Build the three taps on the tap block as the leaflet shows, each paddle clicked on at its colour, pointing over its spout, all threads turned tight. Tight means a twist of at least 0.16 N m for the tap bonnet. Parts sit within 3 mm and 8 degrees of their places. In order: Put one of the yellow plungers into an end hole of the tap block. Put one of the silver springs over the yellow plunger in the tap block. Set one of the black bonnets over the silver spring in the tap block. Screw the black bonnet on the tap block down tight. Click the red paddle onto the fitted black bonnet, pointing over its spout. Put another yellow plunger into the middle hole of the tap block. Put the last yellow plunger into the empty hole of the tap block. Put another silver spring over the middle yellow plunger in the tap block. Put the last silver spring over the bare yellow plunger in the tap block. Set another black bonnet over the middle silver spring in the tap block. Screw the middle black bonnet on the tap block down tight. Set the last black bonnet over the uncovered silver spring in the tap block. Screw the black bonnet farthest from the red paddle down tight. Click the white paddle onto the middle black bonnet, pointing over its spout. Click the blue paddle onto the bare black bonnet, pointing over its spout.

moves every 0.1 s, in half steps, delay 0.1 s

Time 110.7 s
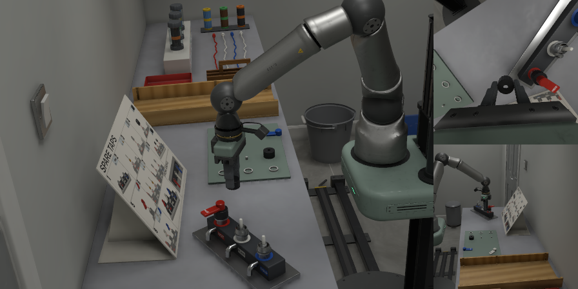C528 R496701573500600500469500405035e576600581

R508482390500476500500
R508486400500478500500
R507492417498482500500
R505496436498486500500
R502504461
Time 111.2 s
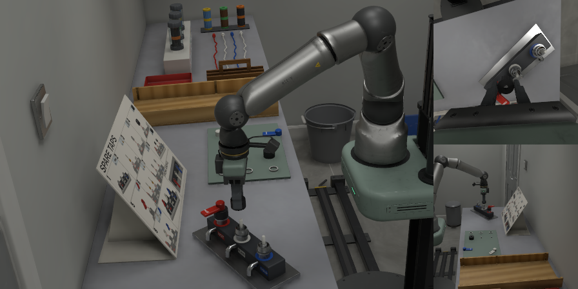C528 R498697544500600500491500400035e579606572

R502510479500498500500
R501510494
R500506498
R498504500
hold
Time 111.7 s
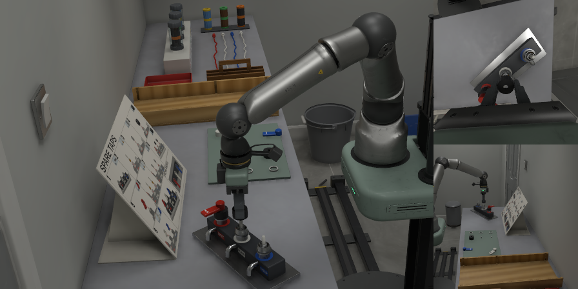C528 R499698538500600500494500400035e578609569

hold
hold
R500512502
R502526502
R502538500
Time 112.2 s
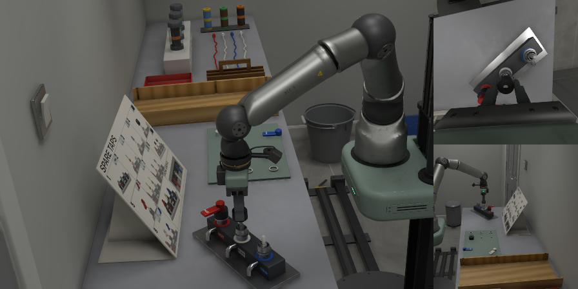C528 R499700539500600500494500400035e578609569

R500540500
R500532500
R500520500
R500510500
hold
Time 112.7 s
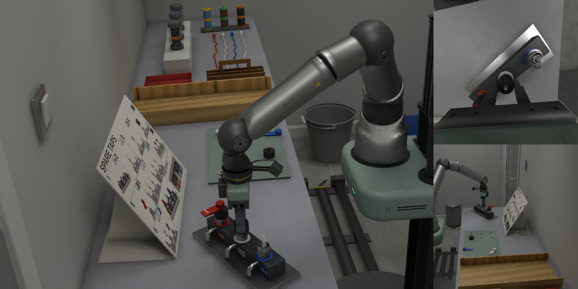C528 R499708539500600500494500400035e576612567

hold
R500506500500544500500
R500506500500588500500
R500504500500604500500
R500504500500606500500
R500504500500606500500
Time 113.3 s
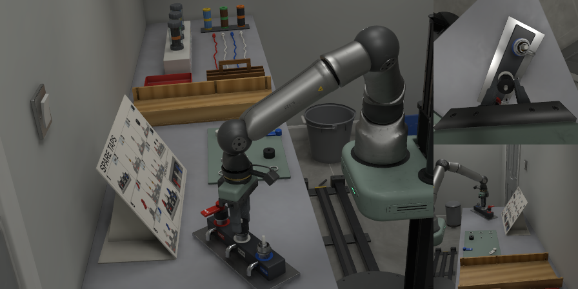C528 R499708539500600500444500417035e579615563

R500504500500604500500
R500502500500604500500
R500502500500602500500
R500502500500586500500
R500502500500562500510
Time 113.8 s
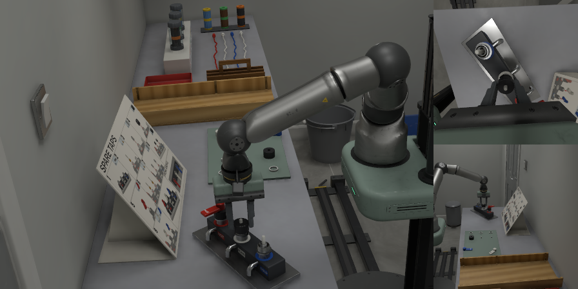C528 R499708539500600500400500501035e583622555

R500500500500534500500
hold
hold
R500500500500492500500
R500500500500456500500
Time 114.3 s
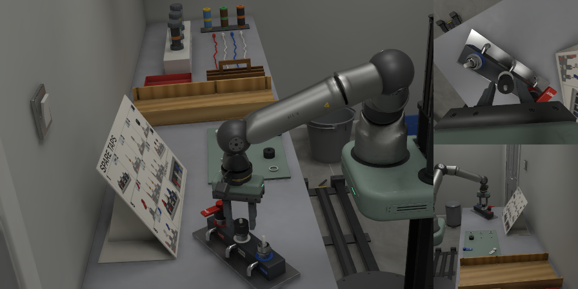C528 R499708539500600500405500530045e584625553

R500500500500416500500
R500500500500398500500
R500500500500394500500
R500500500500396500500
R500500500500396500500
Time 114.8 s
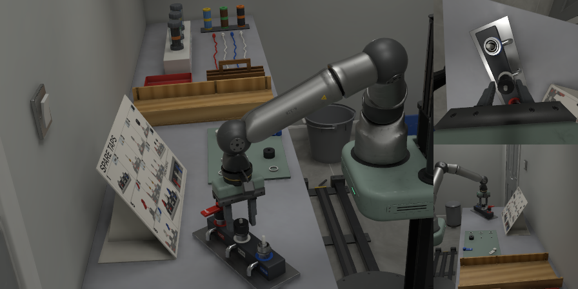C528 R499708539500600500410500457045e581619558

R500500500500394500500
R500500500500394500500
R500500500498396500500
R500498500498396500500
R500498500500396500500e491488514
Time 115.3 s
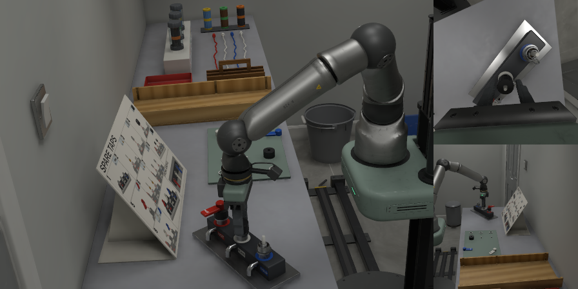C528 R499708539500600500488500401045e576612566

R500500500500396500500e495496507
R500502500500396500500e497498505
R498500502500396500500e502500500
R500500500500394500500e503502495
R502500498500394500500e502500500
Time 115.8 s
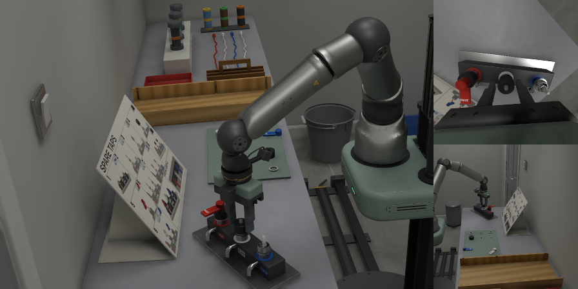C528 R499708539500600500578500437045e575611568

R500500500500396500500e500498502
R500500500500396500500e498498502
R500500500500394500500e498498502
R500500500500398500500e498500500
R500500500500410498500e500502498
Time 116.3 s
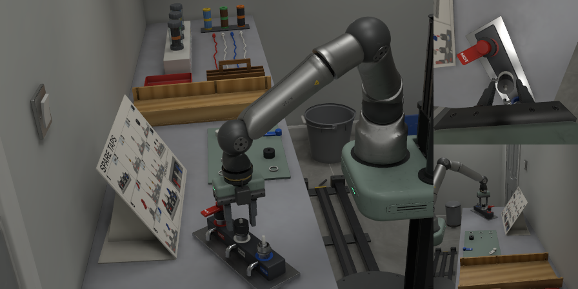C528 R499708539500600500594500533045e575610569

R500500500500426498500e502502498
R500500500500458500500
R500500500500486500500
R500500500500498500500
R500500500500502500482
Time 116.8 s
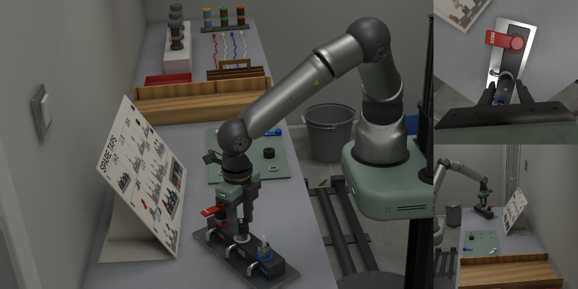C528 R499708539500600500563500578045e575611568

hold
R500500500500500500500
hold
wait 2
R500500500500546500500
R500500500500592500500
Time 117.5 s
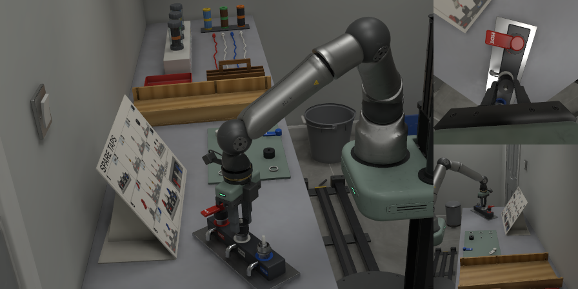C528 R499708539500600500563500577035e575611568

R500500500500604500500
R500500500500606500500e522524469
R500500500500606500500
R500500500500606500500
R500500500502606500500
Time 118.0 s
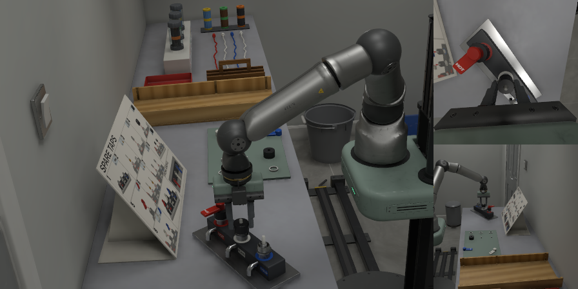C528 R499708539500600500600500492035e580616561

R500500500502606500500
R500500500500606500500
R500500500500606500500e517534472
R500500500500606500500
R500500500500606500500
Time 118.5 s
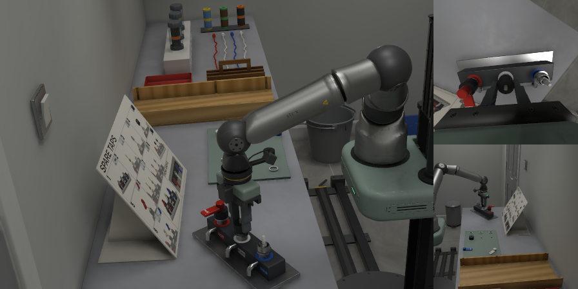C528 R499708539500600500545500411035e584624554

R500500500500606500500
R500500500500606500500
R500500500502606500500e510536478
R500500500502606500500
R500500500500606500500
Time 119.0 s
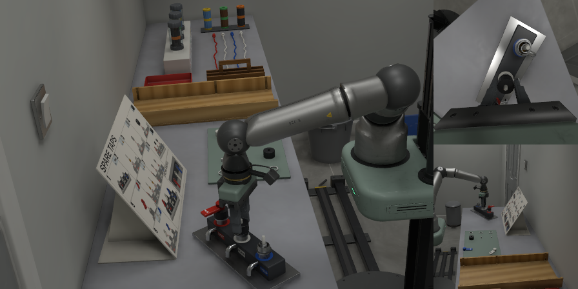C528 R499708539500600500447500415035e587633548

R500500500500608500500
R500500500500606500500
R500500500500602500500e505534483
R500500500500584500500
R500500500500562500510
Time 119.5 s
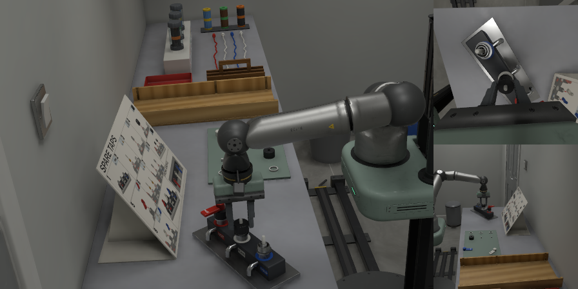C528 R499708539500600500400500500035e589641543

R500500500500532500500
R500500500500510500500
hold
R500500500500492500500
R500500500500454500500
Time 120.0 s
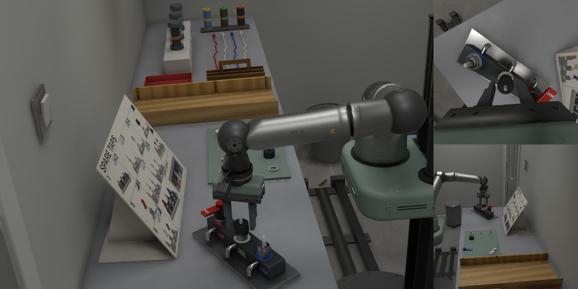C528 R499708539500600500404500529045e589643542

R500500500500414500500
R500500500502398500500
R500500500500396500500e496478511
R500500500500396500500
R500500502500394500500
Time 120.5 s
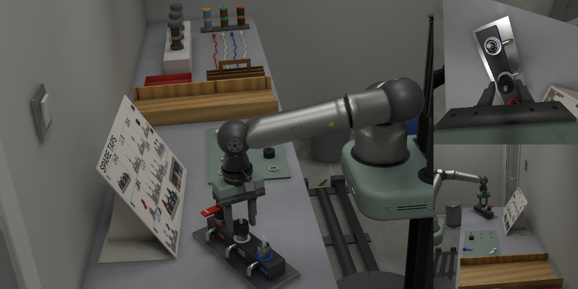C528 R499708539500600500410500456045e588637545

R500500500500394500500
R498500500500396500500
R500500500500396500500
R500498500500396500500e493474518
R500498500500396500500
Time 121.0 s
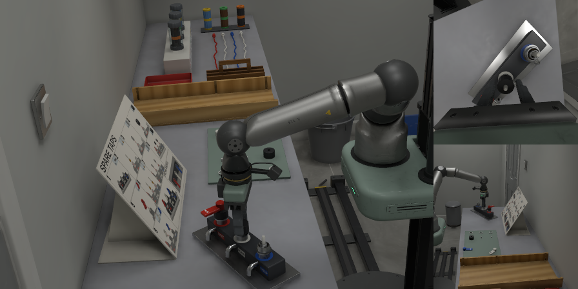C528 R499709539500600500490500400045e586629550

R500500500500394500500
R500500500498394500500
R500500500498396500500
R500500500500396500500e488476523
R500500500500396500500
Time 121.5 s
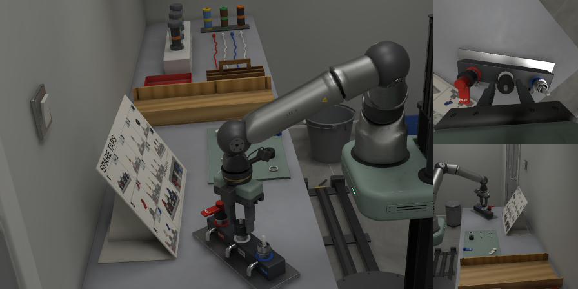C528 R499709539500600500579500439045e582620557

R500500500500396500500
R500498500500394500500
R500500500500394500500
R500500500500398500500e484482524
R500500500500410500500
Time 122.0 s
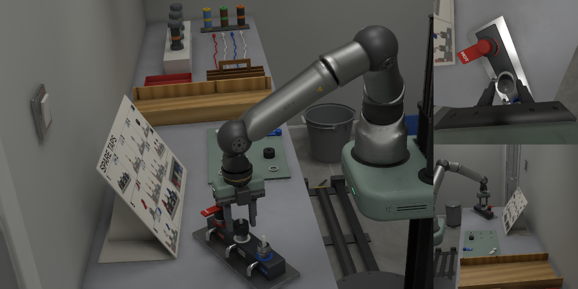C528 R499709539500600500593500536045e577613565

R500500500500428500500
R498500502500458500500
R500500500
hold
R500500500500500500482
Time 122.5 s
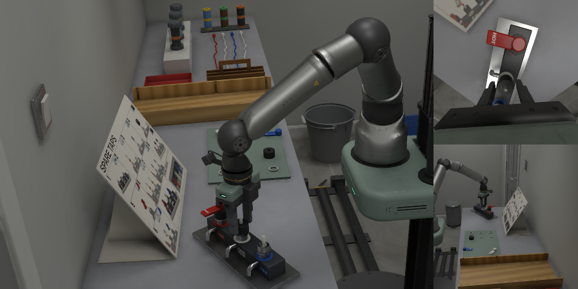C528 R499709539500600500561500579045e575611568

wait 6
R500500500500500500492
hold
hold
R500500500500546500500
R500500500500592500500
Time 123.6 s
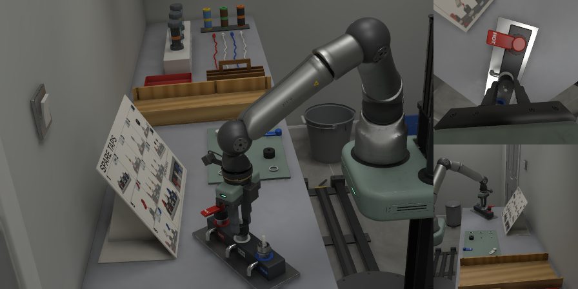C528 R499709539500600500561500579035e575611568

R500500500500606500500e522522469
R500500500500608500500
R500500500500608500500
R500500498500606500500
R500500498500606500500
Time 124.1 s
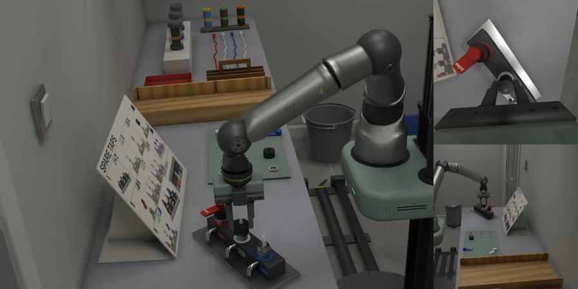C528 R499709539500600500600500494035e580616561

R500500498500606500500e518530470
R500500500500606500500
R500500500500606500500
R498500500500608500500
R498500500500608500500
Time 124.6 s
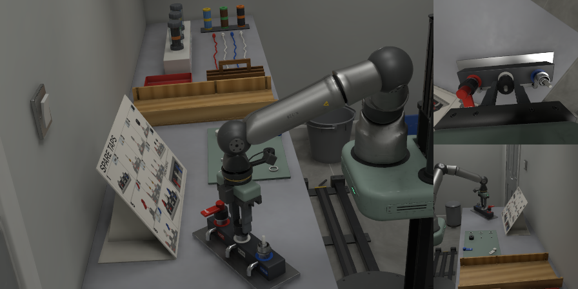C528 R499709539500600500546500411035e584624553

R498500500500606500500e513536475
R498500500500606500500
R498500500500608502500
R498500500500608502500
R498500500502606500500
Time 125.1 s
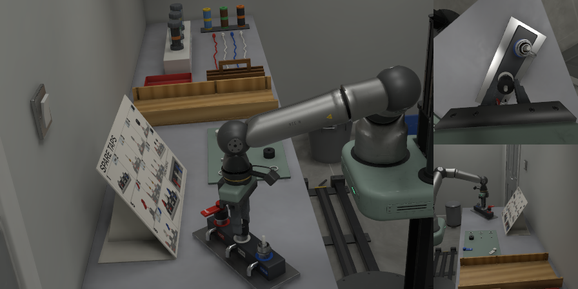C528 R499709539500600500447500415035e587633547

R498500500500606500500e505536483
R498500500500608500500
R500500500500604500500
R500500502500584500500
R500500502500560500511
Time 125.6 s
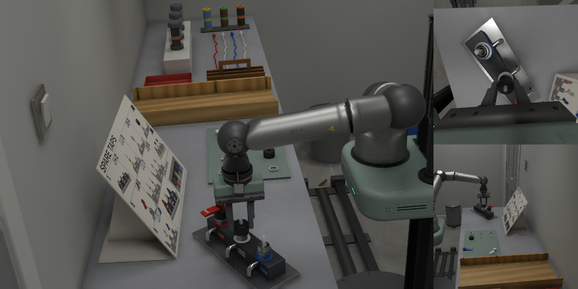C528 R499709539500600500400500501035e589641543

R500500502502534500500
R500500500
hold
R500500500500492500500
R500500500500454500500e501492504
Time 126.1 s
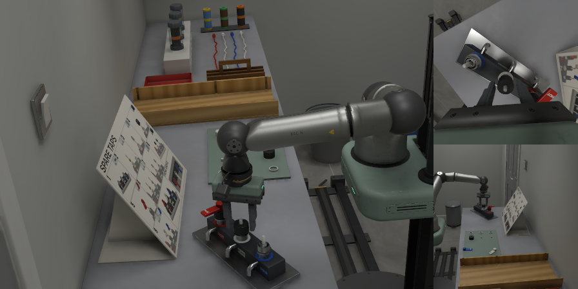C528 R499709539500600500404500529046e589643543

R500500500500414500500
R500500500500398500500
R500500500500396500500e497472513
R500500502500396500500
R500500500500394500500
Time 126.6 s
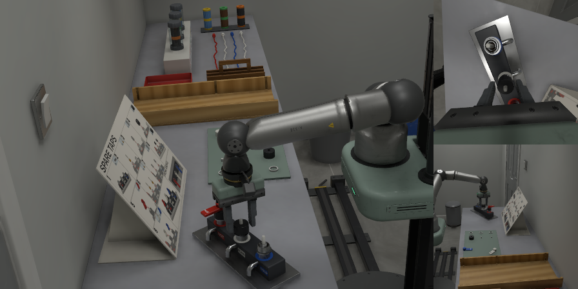C528 R499709539500600500410500456046e588638545

R500498500500394500500e493472514
R500500500500396500500
R500500500500396500500
R500500500500396500500
R500500500500396500500e490474520
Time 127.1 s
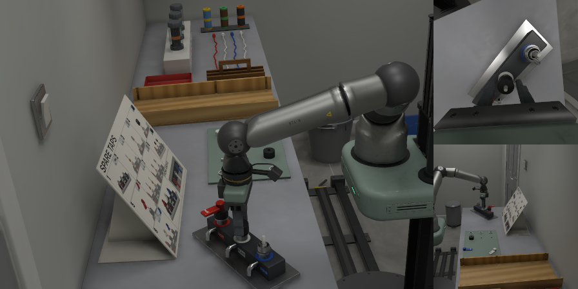C528 R499709539500600500490500401046e586629550

R500500500500394500500
R500498500500394500500
R500498500500396500500
R500500500500396500500e486474521
R500500500500396500500
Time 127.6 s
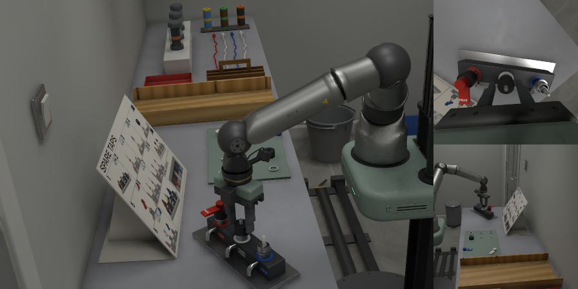C528 R499709539500600500579500439046e583621556

R500500500500396498500
R500500500500394498500
R500500500500394500500
R500500500500398500500e486482523
R500500500500410500500
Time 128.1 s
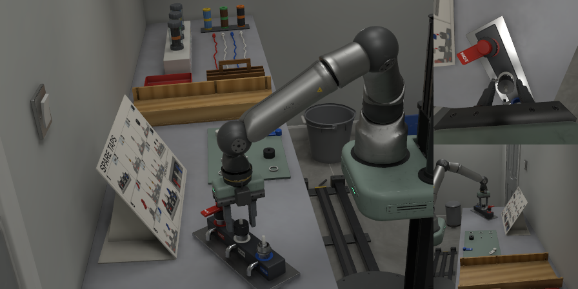C528 R499709539500600500594500535046e578614564

R500500500500428500500
R500498500500458500500
hold
hold
R500500500500500500482
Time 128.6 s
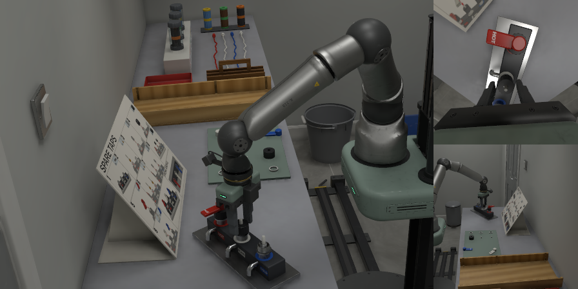C528 R499709539500600500562500579046e575611568

hold
hold
hold
hold
hold
R500500500500548500490
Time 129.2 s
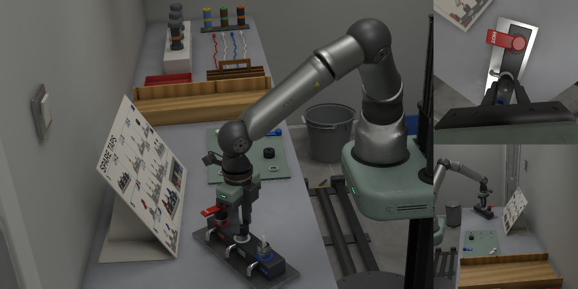C528 R499709539500600500561500579035e575611568

R500500500500594500500
R500500500500606500500
R500500500500606500500e520526469
R500500500500606500500
R500500500500606500500
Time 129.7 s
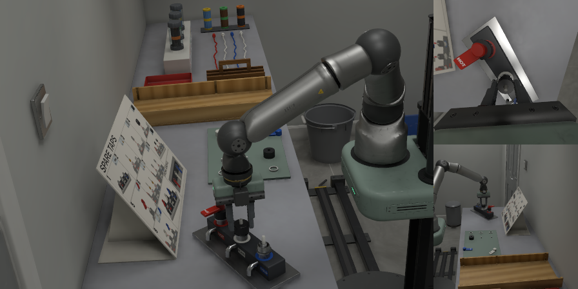C528 R499709539500600500600500504035e579616562

R500500500500606500500
R500500500500608500500e516530470
R500500500500608500500
R500500500500606500500
R500500500500606500500
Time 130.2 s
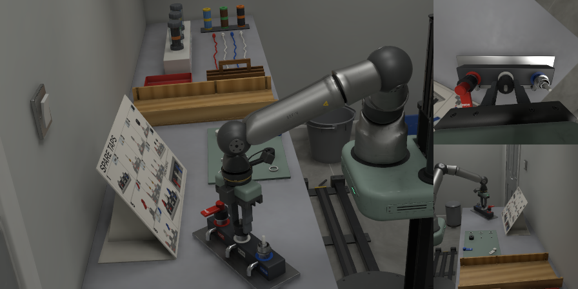C528 R499709539500600500554500416035e584623554

R500500500500606500500
R500500500500608500500e513538475
R500500500500608500500
R500500500500606500500
R500500500500606500500
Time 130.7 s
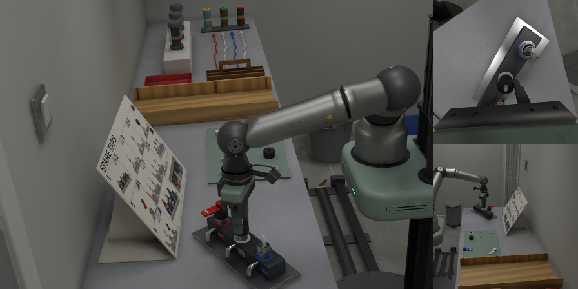C528 R499709539500600500456500410035e587632548

R500500500500606500500
R500500500500606500500e507534482
R500500500500608500500
R500500500502604500500
R500500500500584500500
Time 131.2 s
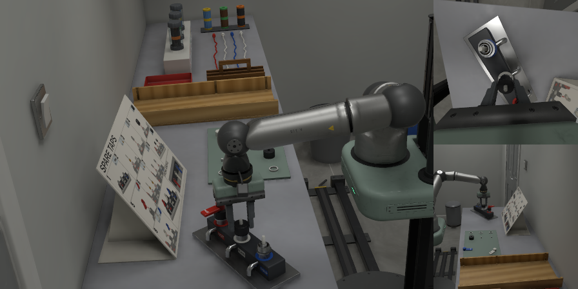C528 R499709539500600500400500491035e589640544

R500500500500560500510
R500500500500534500500
hold
hold
R500500500500492500500
